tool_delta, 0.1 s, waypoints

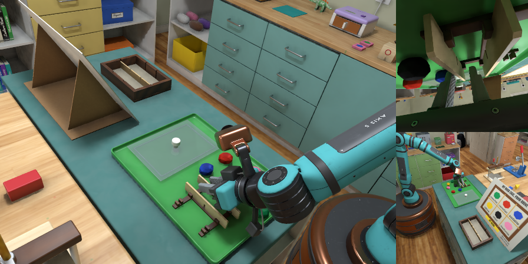R 96 567 496, -52 63 58, -74 0 -67, 24. Base. Camera 600, 8 63 77, 99 -12 0

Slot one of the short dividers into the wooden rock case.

R503500502500500500476 B500500500
